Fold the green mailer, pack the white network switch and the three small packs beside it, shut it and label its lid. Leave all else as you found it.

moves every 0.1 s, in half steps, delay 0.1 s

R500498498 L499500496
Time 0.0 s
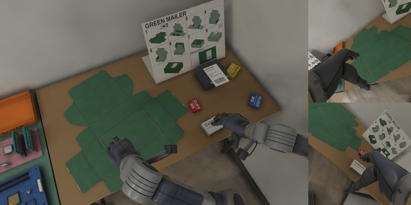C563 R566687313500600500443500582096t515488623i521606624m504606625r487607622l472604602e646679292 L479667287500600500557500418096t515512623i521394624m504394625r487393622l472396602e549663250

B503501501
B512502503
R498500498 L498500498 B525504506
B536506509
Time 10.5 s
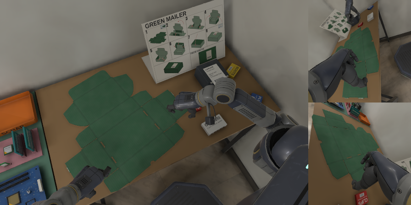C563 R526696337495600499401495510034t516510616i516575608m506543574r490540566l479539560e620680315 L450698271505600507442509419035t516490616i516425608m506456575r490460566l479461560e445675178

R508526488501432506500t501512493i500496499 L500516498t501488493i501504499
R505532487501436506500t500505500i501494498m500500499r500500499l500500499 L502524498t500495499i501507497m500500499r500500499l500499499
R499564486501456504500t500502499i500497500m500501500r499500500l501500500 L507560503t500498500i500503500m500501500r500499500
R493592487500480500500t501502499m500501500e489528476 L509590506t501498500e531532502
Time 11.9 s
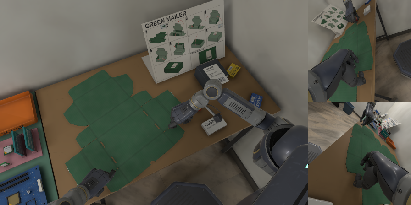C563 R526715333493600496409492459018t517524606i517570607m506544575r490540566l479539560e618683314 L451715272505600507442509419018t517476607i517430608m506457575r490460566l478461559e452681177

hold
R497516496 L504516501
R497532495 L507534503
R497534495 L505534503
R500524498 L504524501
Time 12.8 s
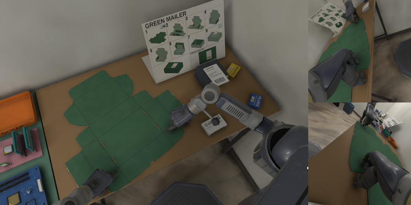C563 R525721333492600496409492459018t517524606i517571607m506544575r490540566l479539560e617686311 L452721273505600507442509419018t517476606i517430607m506457575r490460566l478461559e454683178

L502504500
R495502495 L507504503
R490502490 L512502508
R489500488t501500501 L517502511
R489498488 L514500509t501501501
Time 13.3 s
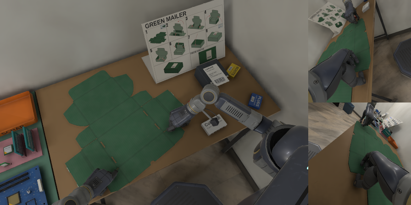C563 R524721332493600496409492460018t517523606i517569607m506544575r490540566l479539560e616686311 L453721274505600507442508419018t516476606i517431607m506457575r490460566l478461559e454684179

R489494488 L514496507
R492488489499498504500i500501500 L511490506502502498500
R494476491493498514500 L511478506513500491500t502497499
R494464491489500525500t501504498 L511464504523500483500t502496498
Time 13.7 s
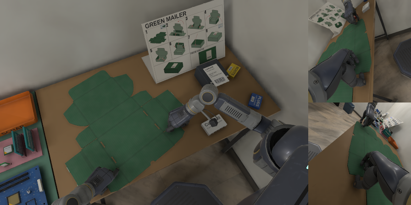C563 R523719331491600496409490459022t516520609i517570608m506544575r490540566l479539560e616686311 L454720275505600507441509419022t516480609i517430608m506457575r490460566l478461559e455684179

R493460487486500531500t501506497 L515458503528500478500t502494497
R491460486484500534500t502507496 L518460507528500478500t502493496
R489464484484500534500t503508496e495520466 L518464511530500478500t503492496
R484468483484500532500 L521468512530502478500t503492497
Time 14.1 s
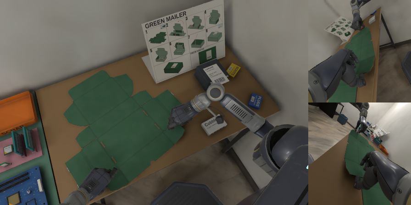C563 R522711330470594487414467461022t515520607i517570608m506544575r490540566l479539560e616690303 L455711276519594527445533423022t516480607i517430608m506457575r490460566l478461559e462688177

R481472479484500530500t503507498 L524472516527502480500t503492498e532522506
R479474478487500527500t503506500 L526474517523500483500e530520508
R477480476490500522500 L529478521520500486500e529520510
R474482475493500516500 L531482520512500489500e521516512
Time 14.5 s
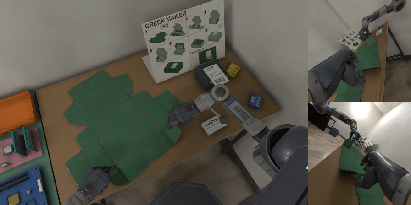C563 R517704327451585478423447466014t517528603i517570608m506544575r490540566l479539560e613694297 L459704279531584544451554431013t518471602i517430608m506457575r490460566l478461559e468692179

R470490473499498504500t502499503 L533490522504500497500t501502503e508508511
R468498472503498493500t502497503 L536498525496500503500t500504504e496502509
R470506471507500486500t501495504 L534504526487500509500t500505505
R468510472509504482500t500496502 L534510526482498514500t499504503
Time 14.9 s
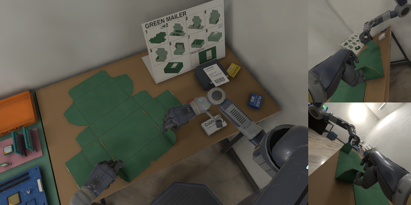C563 R511702321451584478423446465015t519528605i517570608m506544575r490540566l479539560e611695299 L466703285532584544451554432015t518473605i517430608m506457575r490460566l478461559e466693181

R461516467508518478500t499496502 L539518533480482514500t499503502
R452524465508532478500t499497501 L543524540482466512500t499503501
R452532467507540476500t498498500 L543530540480460510500
R458538472507542474500 L536538538476460511500
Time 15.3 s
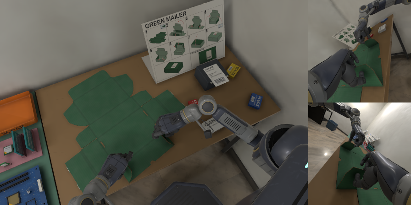C563 R502707315464593489411462476019t518523607i517570608m506544575r490540566l479539560e608696299 L474708292518592534459538417019t517477608i517430608m506457575r490460566l478460559e467694184

R467544480505536476500 L526546529478464511500t500500499
R479542488502524481500 L514542518481476508500
R504504501501498496500t500501500 L497502496496502503500t500499499
R525460511500474512500 L483460477512526498500
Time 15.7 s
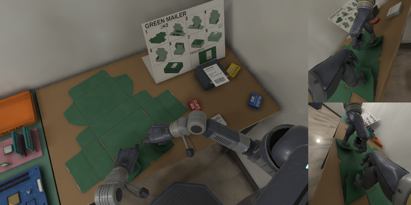C563 R497716312478597498403478495020t517523607i517570608m506544575r490540566l479539560e603699297 L478716297506597522475523406019t517477607i517430608m506457575r490460566l478460559e469697189

R542448524498468519500e537474531 L468448464517532494500e463470467
R550458533497470517500t500501499e537476521 L459458457517530492500
R557468539497474513500 L452470453513526493500
R556476544498478509500 L446476454507522496500
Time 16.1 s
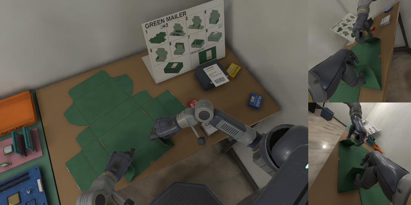C563 R505706318467594491409466474018t517524606i517570608m506544575r490540566l479539560e611693302 L471707289516594530457534417018t517477607i517430608m506457575r490460566l478460559e462691181

R529470553501480496500 L441468481495518503500
R497460564505484483500 L438460517484516509500
R461472581506492480500e459434629 L430474555482508510500e390436569
R440494596507502484500e444438607 L418494578487498509500e410442581
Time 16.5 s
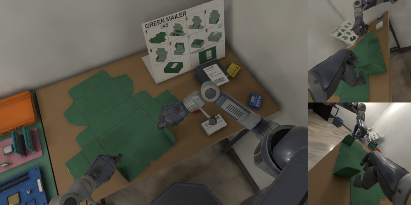C563 R509699330474596488412472462018t517524606i517570608m506544575r490540566l479539560e608683323 L457700288516596523445528421018t517477607i517430608m506457575r490460566l478460559e444680189

R433504601506506489500e432446585 L413504585489494508500e432450587
R433506601506506489500e425448570 L415506585489494508500e445450593
R435508601506506489500e417446562 L415506585489494508500e456448597
R437510601508508488500e412446550 L413510583489494508500e469450598
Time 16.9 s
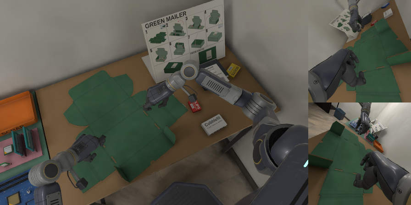C563 R495700353484598492409482464018t517524606i517570608m506544575r490540566l479539560e591670340 L438701307511598514446518418018t517477607i517430608m506457575r490460566l478460559e432669209

R444518597508508488500e414452538 L415518572491494508500e482456593
R461532590506506491500e419464525 L419530555492494510500
R500564569e456496503 L431562514
R534586546e492522489 L449586478
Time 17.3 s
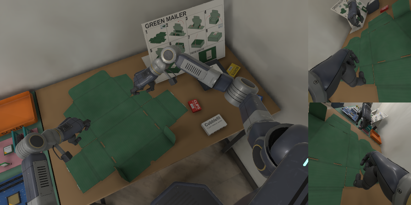C563 R484705373491600496406490467018t517524606i517570608m506544575r490540566l479539560e576663345 L421705322505600508448509415018t517477607i517430608m506457575r490460566l478460559e430662226

R535566523 L472566471
R518524507
R506502499502500498500 L499502494
R504502497502500498500
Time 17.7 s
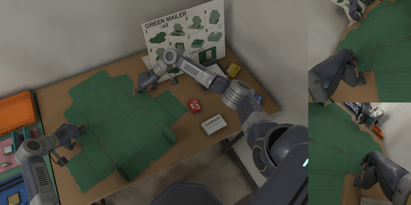C563 R489716378491600497406491467018t517524606i517570608m506544575r490540566l479539560e577666344 L415716318505600508449509415018t517477607i517430608m506457575r490460566l478460559e431665225

hold
R502502498 L502502498
R500518498 L502518500
R497534496 L502534502
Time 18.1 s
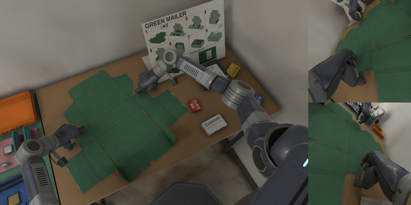C563 R489717378492600497406492467018t517524606i517570608m506544575r490540566l479539560e577667343 L415717318504600508449509415018t517477607i517430608m506457575r490460566l478460559e431666225

R493526493 L507526505
R490506492 L512508508
R489500488t500500501 L516502507
R489500488t500500501 L516500507t500499500
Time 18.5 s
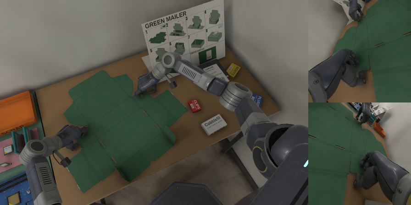C563 R487721377492600497406492467018t516524606i517569607m506544575r490540566l479539560e575668343 L416721319504600508449509414019t517477606i517430608m506457575r490460566l478460559e432667226

R489494488 L514496507
R492488489498500502500 L512490508502500498500
R492476489495500513500t502503498 L511476506513500491500t502496499
R494464489491500526500 L513462503523500485500t503495498
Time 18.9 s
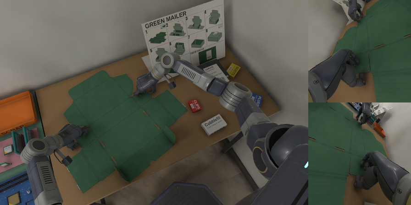C563 R487719376491600497406491467021t515521609i517570608m506544575r490540566l479539560e576669342 L417720320505600508449509414021t515479608i517430608m506457575r490460566l478460559e432668225

R493458485488500533500t503505496 L517458505529500482500t503494497
R491460484487500535500t504506496 L518460507531500481500t504493496
R486464482486498533500t504506497 L520464510531502480500e513520491
R484468481486498533500t504506498 L523468514531502480500t504493497
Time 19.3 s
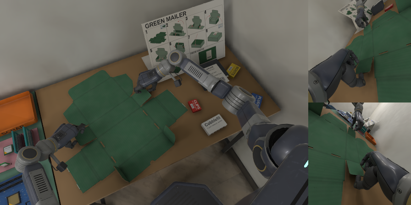C563 R485711375468594490411466469020t515522605i517570608m506544575r490540566l479539560e579674339 L418711321516594529452533419020t515478606i517430608m506457575r490460566l478460559e434672221

R481474479488500531500t504505500e501522484 L526472515529500482500t504494498
R481478479489500527500 L528476515525500485500
R477480476492500522500 L530480516520500488500
R474484473495500515500t503500503 L531484520513500491500t502500502
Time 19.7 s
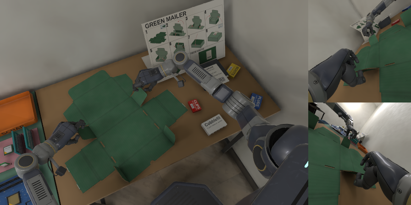C563 R481704372449584482420446472014t518528603i517570608m506544575r490540566l479539560e579678336 L423704324528584546457554428014t517472602i517430608m506457575r490460566l478460559e438677221

R469490470499500504500t502498503 L533490524504500497500t502502503
R467500470503500493500t502496504 L536498525495500503500t502504504
R467510470505500485500t501494504 L536508525487500509500t501505505
R468510472506504480500t499496502 L534510528482496512500t500504504e490484512
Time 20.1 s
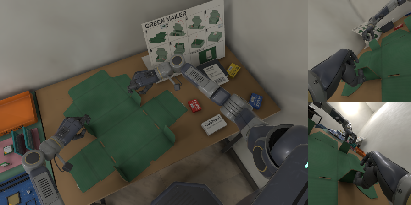C563 R474703366449584482420446472016t520526606i517570608m506544575r490540566l479539560e577678336 L429703329528584546457554428015t519473605i517430608m506457575r490460566l478460559e439677223

R461514469508518478500 L539514533480482510500t499503503e493488504
R454522464506532478500t498498501e501496504 L542522538480468510500t498502502
R454532464505540476500t498499500 L542532538477460509500
R458540472505542474500 L536540536475458509500t498501500
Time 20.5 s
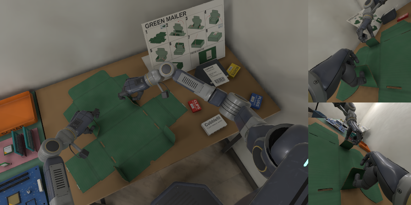C563 R466707360463593493409462484019t518523608i517570608m506544575r490540566l479539560e577676337 L437708337515593535466538414019t518477608i517430608m506457575r490460566l478460559e437675223

R467546480503534475500 L526546529477464509500t499500499
R482542489500522482500 L516542517483476506500
R504502501499498496500t500501500 L499502496496502501500t500499499
R525460511500476512500t500501499 L483458477512526498500
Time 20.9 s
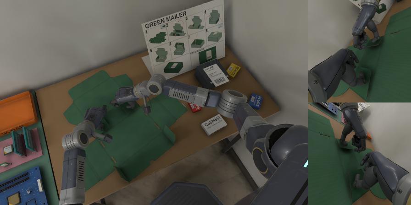C563 R460716357477597500403477503019t517523607i517570608m506544575r490540566l479539560e573674339 L441717341504597522484523404019t517477607i517430608m506457575r490460566l478460559e436672227

R542444524500468518500 L468444464517532494500t500499499
R551454530497470517500 L461454457517530494500
R555468538499474515500e519496504 L452468453513526495500e494498483
R558476543500478508500e514486509 L447476452507522496500e490486490
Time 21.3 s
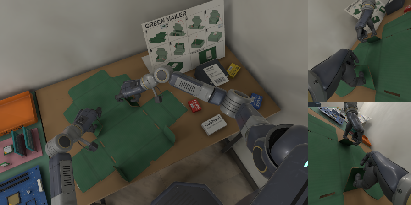C563 R469706363467594493408466482018t517524606i517570608m506544575r490540566l479539560e579674339 L434706334513594532464534413018t517476606i517430608m506457575r490460566l478460559e435673222

R560468545501480494500e505462524 L445466450495520503500e476462501
R562458543504482479500e499442535 L446460448482518510500e467442509
R572476543507490476500e510450529 L444476438478512511500e471450498
R583504538508496480500e529474512 L446504425480504510500e483474477
